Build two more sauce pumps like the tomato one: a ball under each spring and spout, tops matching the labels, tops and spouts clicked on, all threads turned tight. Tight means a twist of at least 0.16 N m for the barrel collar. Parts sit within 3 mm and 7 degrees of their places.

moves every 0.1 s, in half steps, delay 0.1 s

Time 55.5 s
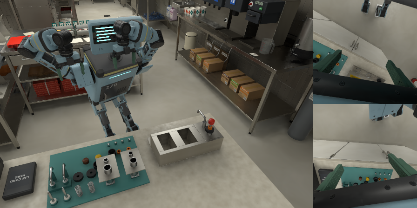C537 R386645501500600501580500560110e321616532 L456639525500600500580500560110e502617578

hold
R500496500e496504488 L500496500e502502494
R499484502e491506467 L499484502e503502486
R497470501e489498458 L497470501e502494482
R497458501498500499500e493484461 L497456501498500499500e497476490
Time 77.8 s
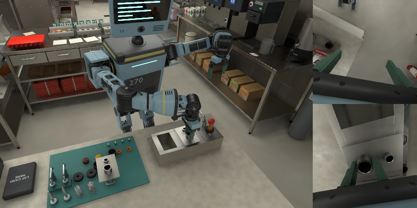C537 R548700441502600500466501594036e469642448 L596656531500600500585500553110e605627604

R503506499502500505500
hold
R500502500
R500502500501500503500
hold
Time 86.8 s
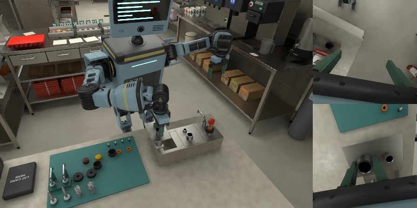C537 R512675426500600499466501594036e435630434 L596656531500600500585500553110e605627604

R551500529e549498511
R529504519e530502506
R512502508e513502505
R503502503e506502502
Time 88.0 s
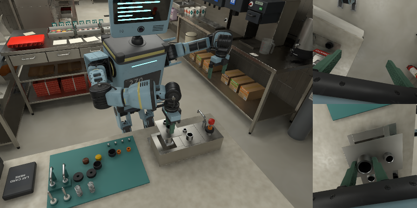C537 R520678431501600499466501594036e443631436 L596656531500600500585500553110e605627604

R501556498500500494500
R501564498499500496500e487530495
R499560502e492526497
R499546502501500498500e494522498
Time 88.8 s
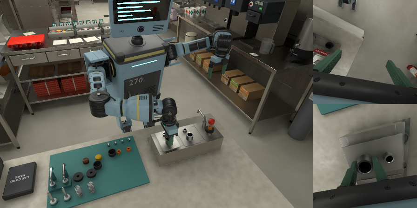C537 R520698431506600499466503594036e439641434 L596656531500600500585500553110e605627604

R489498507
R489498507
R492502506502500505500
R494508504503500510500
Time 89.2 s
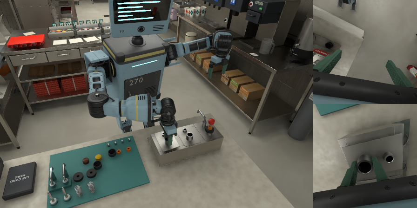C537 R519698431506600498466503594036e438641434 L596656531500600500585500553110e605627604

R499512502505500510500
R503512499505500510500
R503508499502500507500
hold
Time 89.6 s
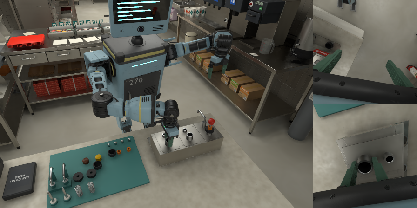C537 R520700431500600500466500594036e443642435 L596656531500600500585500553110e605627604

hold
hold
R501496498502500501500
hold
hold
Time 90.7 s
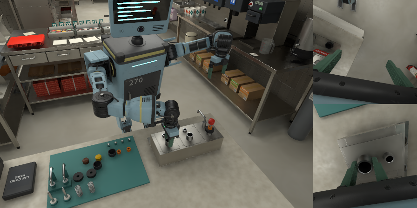C537 R520700430500600501466499594036e443642435 L596656531500600500585500553110e605627604

R500500500
hold
hold
hold
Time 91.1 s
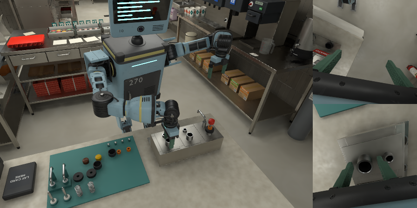C537 R520700430500600501466499594058e443642435 L596656531500600500585500553110e605627604

R499496502
R499488502
R499474502
R499462502
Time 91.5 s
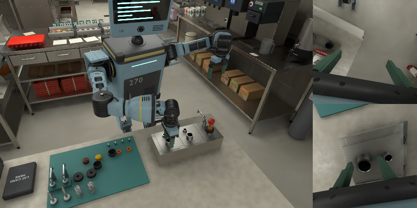C537 R520697431500600501466499594058e443641435 L596656531500600500585500553110e605627604

R494462500497510501500
R481474500498524499500
R468488501498534499500
R458496500498538499500
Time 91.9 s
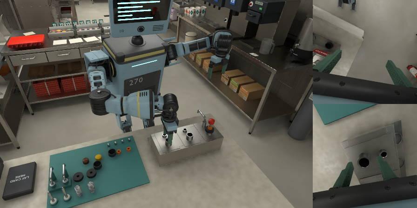C537 R516692431500600499481501598058e439638434 L596656531500600500585500553110e605627604

R453500500497538497500
R451504500497538497500e448496492
R451506502498538499500e451496493
R453508502498536499500e453500496
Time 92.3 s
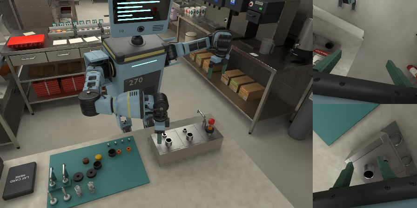C537 R505692431501600497510503599058e427638432 L596656531500600500585500553110e605627604

R453510500498536499500e453504496
R453508500499538497500e452502498
R451512500498538499500
R451510500498536499500
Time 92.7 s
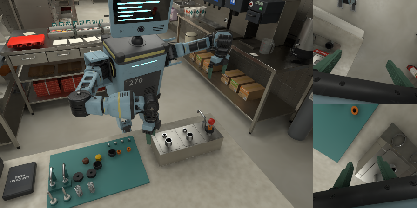C537 R495694431501600495538504592058e417639432 L596656531500600500585500553110e605627604

R451510502498536499500
R453512502498538499500
R453512500498538499500
R453514500499536497500
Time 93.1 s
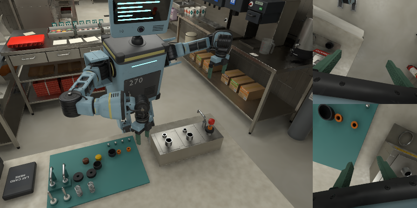C537 R485697431500600493563505578058e407640432 L596656531500600500585500553110e605627604

R453514502499536497500
R453514502498538499500
R453512500498538499500
R453514500498536499500
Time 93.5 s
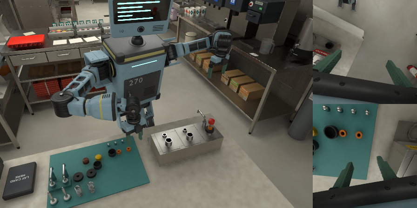C537 R474700431500600492582505557058e397642435 L596656531500600500585500553110e605627604

R453516500498536499500e457500514
R453516500498538499500
R453514500497538497500
R453518502498536499500
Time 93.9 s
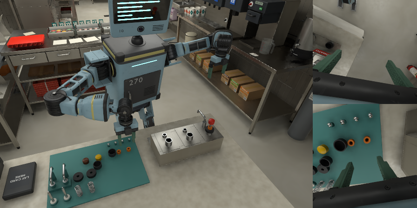C537 R464703431498599490595505531058e387643438 L596656531500600500585500553110e605627604

R453516500498536499500
R455518501498536499500
R457518502496538499500
R461516501496538499500
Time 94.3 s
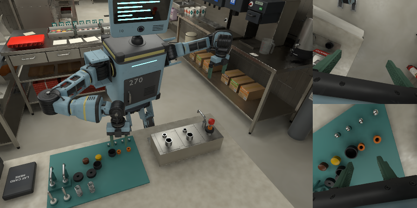C537 R454707432496599489600504503058e379644442 L596656531500600500585500553110e605627604

R466516501499536497500
R470516500499536497500
R477514500498538499500
R483512500498538499500
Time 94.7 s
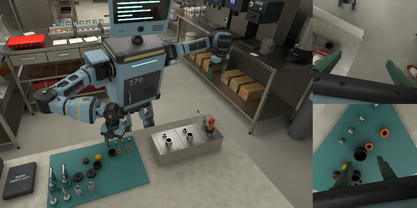C537 R447710432494599489597503475058e374646445 L596656531500600500585500553110e605627604

R489510500496536499500
R492508499496536499500e497496501
R494506500498534499500
R498504499499528497500
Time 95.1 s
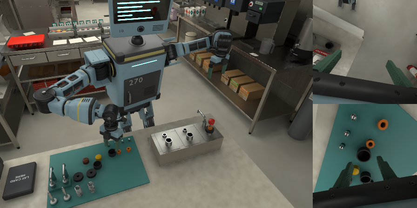C537 R445712432492599488586501449058e373646446 L596656531500600500585500553110e605627604

R500504500498516499500
R500502500500506500500
hold
hold
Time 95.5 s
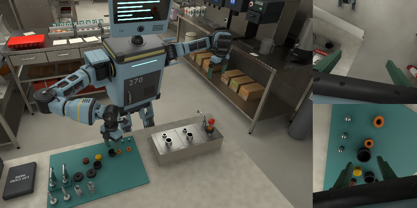C537 R445713432492599489582500443058e373646446 L596656531500600500585500553110e605627604

R498502499500500500494
R498514499
R497528501
R497534501
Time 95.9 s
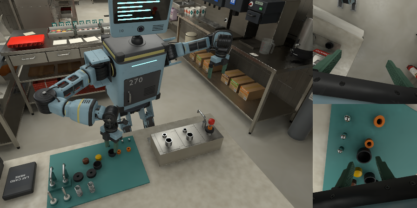C537 R445716432492599489582501443052e373647446 L596656531500600500585500553110e605627604

R498534499
R500528500
R500520500
hold
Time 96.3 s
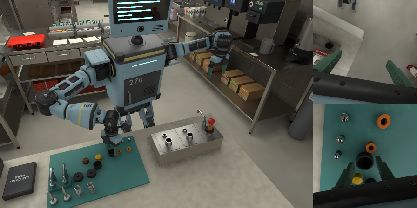C537 R444722432492599489582500443052e374649445 L596656531500600500585500553110e605627604

hold
hold
R500500500498500499460
R500500500498500499460
R500500500500500500460
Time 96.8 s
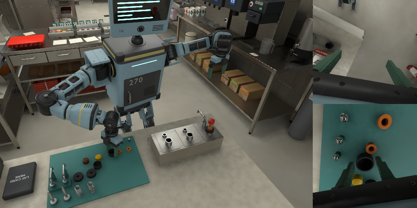C537 R445722432492599488582500443042e374649446 L596656531500600500585500553110e605627604

R500500500500500500490
R500500500500500500490
R500500500500500500490
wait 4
R500480500
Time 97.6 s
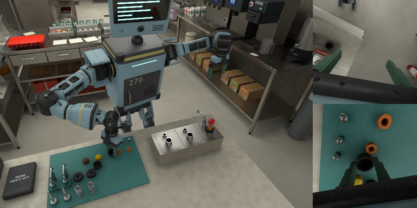C537 R444722432492599488582500443041e374649446 L596656531500600500585500553110e605627604

R506460502500498500500
R529450513500490500500
R557450524502480501500e544486471
R577450534502476501500e567484462
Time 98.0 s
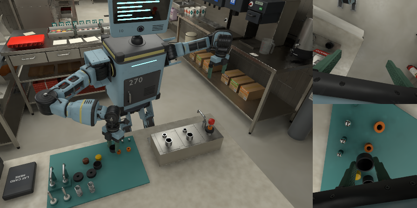C537 R451713434493599488586500449041e378647443 L596656531500600500585500553110e605627604

R588450538500476500500e578486460
R592452539500478500500e590486462
R592456541500478500500e597486466
R593458542500476500500e603484473
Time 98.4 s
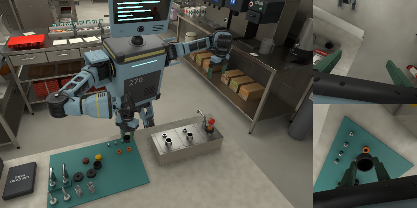C537 R470702443495599487594500465041e397643435 L596656531500600500585500553110e605627604

R594462540500476500500e603482479
R596466540500476500500e604482488
R595468542501476498500e603484496
R597472543501476498500e603486503
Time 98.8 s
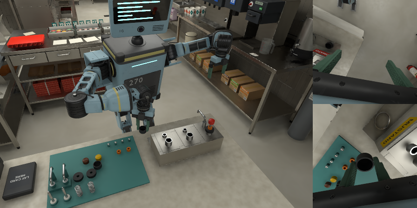C537 R491694452498599486599500483041e420639432 L596656531500600500585500553110e605627604

R597480543500476500500e605490510
R599486544500476500500e605492516
R599494544501476498500e600494523
R599508544501478498500
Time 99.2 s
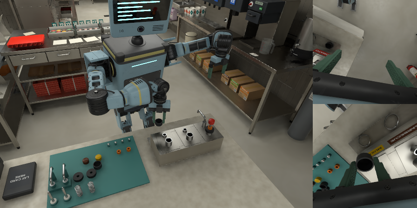C537 R513691462499599487600501501041e443638435 L596656531500600500585500553110e605627603

R596520540499478497500
R587546537500476500500
R573566532500476500500
R551578522499476497500
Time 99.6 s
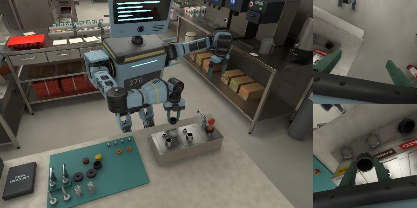C537 R532700471501599487598501519041e462643443 L596656531500600500585500553110e605627604

R532580511499476497500e522538516
R515566505501480498500e509528510
R506544502500486500500
R500526500500492500500
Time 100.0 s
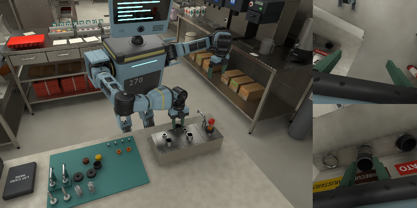C537 R536714473504599487594500533041e465649446 L596656531500600500585500553110e605627604

R498514499
hold
R500502500
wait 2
R500516500
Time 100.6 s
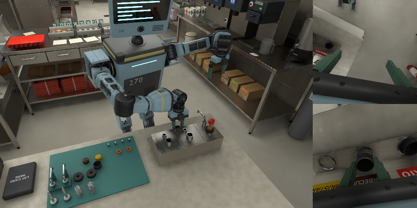C537 R536716473505599487594500534041e465650446 L596656531500600500585500553110e605627604

R500532500
R500534500
R501524498
R500514500
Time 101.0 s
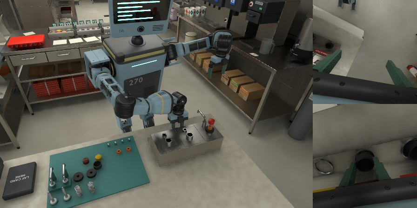C537 R536721473504599487594500534041e465654447 L596656531500600500585500553110e605627604

hold
hold
R500502500500500500517
hold
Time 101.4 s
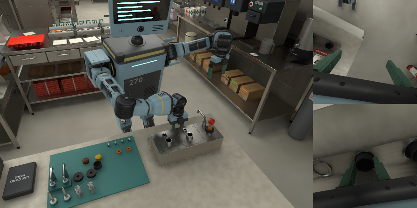C537 R536722473505599487594500534041e465655447 L596656531500600500585500553110e605627604

hold
hold
R500496500
R502480501
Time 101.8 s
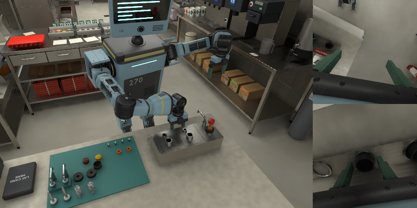C537 R536723473505599487594500534058e465655447 L596656531500600500585500553110e605627604

R500462500
R495440496500502500500
R487424493500506500500e488454487
R472414484502508501500e474448478
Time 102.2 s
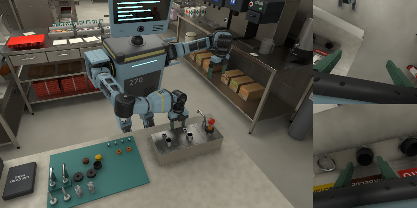C537 R536712472505599487594500533058e464648445 L596656531500600500585500553110e605627604

R452416474502508501500e453452471
R432432463500506500500
R422446456500506500500
R413466452501508503500
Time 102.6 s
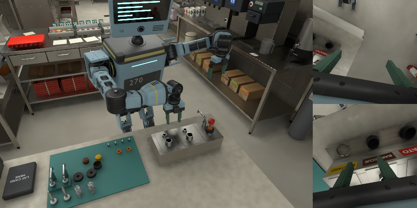C537 R524696466505599486596499528058e450639438 L596656531500600500585500553110e605627604

R410478449499508502500
R408490448500508500500e398492477
R406496448500508500500e396494482
R406502448499508502500e395500490
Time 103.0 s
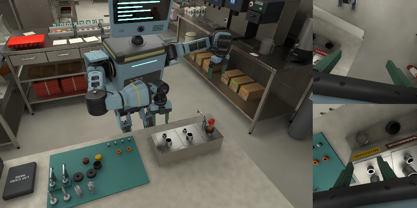C537 R505691454504599486598499522058e428638432 L596656531500600500585500553110e605627604

R406510448501506503500e395506497
R409512446502506501500e394508505
R408520448500508500500e396512512
R408518448499508502500e400508520
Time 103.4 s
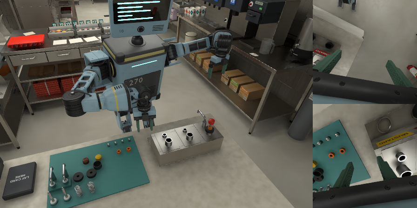C537 R484694443503599487599499517058e404639433 L596656531500600500585500553110e605627604

R408522448499508502500
R410526449500508500500
R410528449500508500500
R411528452500508500500
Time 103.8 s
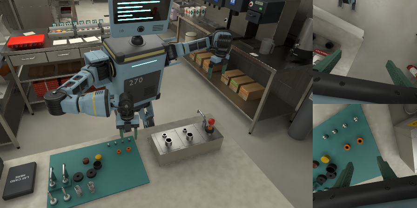C537 R464699431502599486599500511058e383642440 L596656531500600500585500553110e605627604

R411530452499506502500
R412532450499506502500
R414534450500508500500
R421534455500508500500
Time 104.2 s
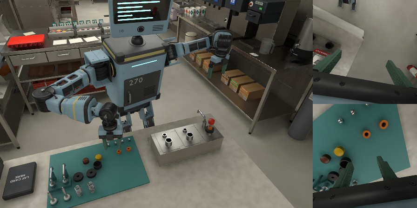C537 R445706420501599486600500506058e368644449 L596656531500600500585500553110e605627604

R429530460500508500500
R449524471
R466516482499504502500
R482510490
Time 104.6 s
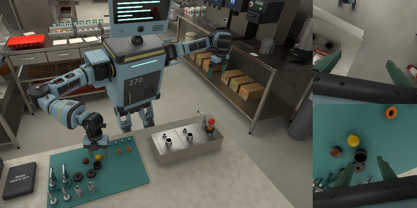C537 R431712412500599487600500502058e362645454 L596656531500600500585500553110e605627604

R493506495498502499500
hold
R500500500500500500500
R500500500
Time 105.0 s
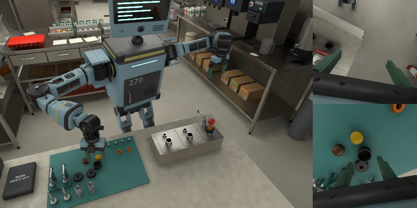C537 R430713411500599486600500500058e362645455 L596656531500600500585500553110e605627604

hold
R500502500500500500494
R500514500
R500528500
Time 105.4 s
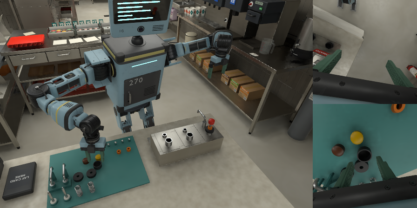C537 R430714411500599486600500500052e362645454 L596656531500600500585500553110e605627604

R500534500
R500534500e506500494
R500528500
R502518501
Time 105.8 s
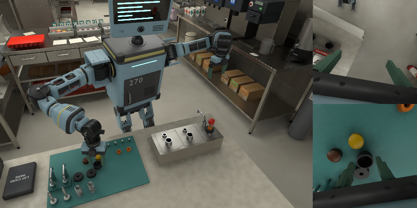C537 R430721411500599486600500500052e363646453 L596656531500600500585500553110e605627603

R501510503
R500504500
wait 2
R500500500500500500460
R500500500500500500460
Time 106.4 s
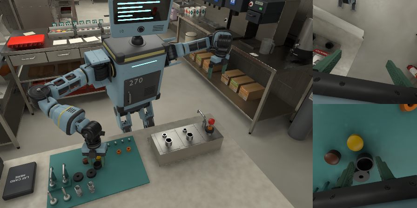C537 R430723411500599486600500500052e363646453 L596656531500600500585500553110e605627604

R500500500500500500460
R500500500500500500460
hold
hold
R500474500
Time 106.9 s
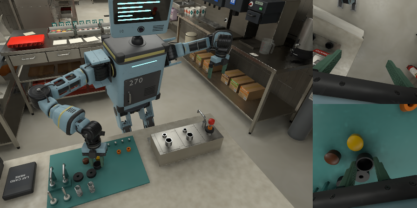C537 R430723411500599486600500500040e363646453 L596656531500600500585500553110e605627604

R505448504
R527440518500496500500
R554446534500494500500
R571448544500492500500
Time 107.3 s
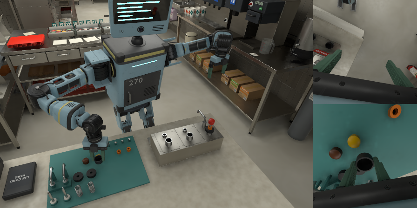C537 R436711415501599486600500503040e364644452 L596656531500600500585500553110e605627604

R576452548502490501500
R578456549502492501500
R580458550500492500500e561486460
R582460550500492500500e567482460
